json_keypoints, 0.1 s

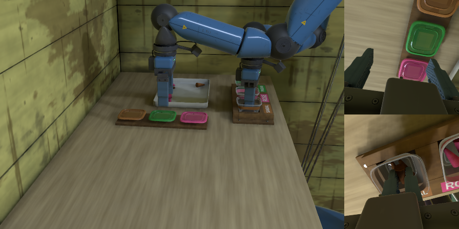R 350 84 40, 0 0 -100, -17 -98 0, 15. L 600 215 107, 0 0 -100, 0 -100 0, 94. Base. Camera 444 1363 520, 11 -92 -38, -99 -12 -1
{"right": {"points": [350.5, 84.0, 160.3, 353.1, 101.3, 40.3, 347.1, 66.9, 40.3]}, "left": {"points": [600.0, 215.7, 226.8, 599.7, 158.3, 107.0, 600.2, 272.2, 106.6]}, "base": [0.0, 0.0, 0.000]}

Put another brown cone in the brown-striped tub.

{"right": {"points": [351.3, 84.6, 159.7, 355.6, 109.2, 39.7, 346.9, 60.1, 39.7]}, "left": {"points": [600.1, 215.7, 226.7, 599.7, 158.3, 106.9, 600.3, 272.2, 106.5]}, "base": [0.1, 0.0, 0.000]}
